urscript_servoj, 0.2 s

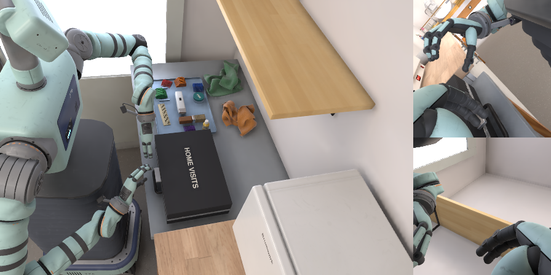R joints -10 42 -41 122 9 33 -5, 301 -71 155, 62 73 -27, 18 20 96, 50, tips 13 8 105, 18 70 106, 4 71 105. L joints 43 55 -62 136 71 -63 24, 290 63 109, 2 -4 -100, -21 98 -5, 50, tips 13 -8 105, 18 -71 106, 4 -71 105. Torso joints 290. Base. Camera 381 -592 1061, 11 60 -79, 99 -3 12
servoj([-0.1664, 0.7346, -0.7097, 2.1360, 0.1507, 0.5844, -0.0861]) # right
rq_move(97) # right
set_thumb([0.013, 0.008, 0.105]) # right
set_index([0.018, 0.070, 0.106]) # right
set_middle([0.004, 0.071, 0.105]) # right
servoj([0.7531, 0.9665, -1.0802, 2.3763, 1.2344, -1.1077, 0.4218]) # left
rq_move(98) # left
set_thumb([0.013, -0.008, 0.105]) # left
set_index([0.018, -0.071, 0.106]) # left
set_middle([0.004, -0.071, 0.105]) # left
set_torso([0.290])
set_base([0.000, 0.000, 0.0000])

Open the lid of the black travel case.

servoj([-0.1567, 0.7237, -0.7228, 2.0994, 0.1354, 0.6120, -0.0927]) # right
set_middle([0.003, 0.071, 0.105]) # right
servoj([0.6450, 0.9478, -1.0604, 2.3952, 1.0430, -1.0915, 0.4741]) # left
rq_move(97) # left
